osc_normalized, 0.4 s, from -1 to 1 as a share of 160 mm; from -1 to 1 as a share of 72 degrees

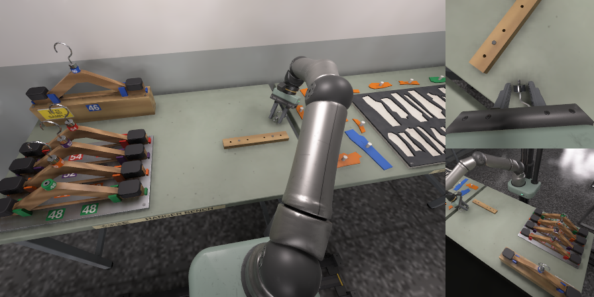R 606 -200 18, -28 34 -90, 77 64 0, 36. Base. Camera 7 138 627, 61 -10 -79, -16 -99 0

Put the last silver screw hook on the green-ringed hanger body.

[-0.002, 0.001, 0.000, -0.006, 0.001, 0.000, 1.00, 0.000, 0.000, 0.000]
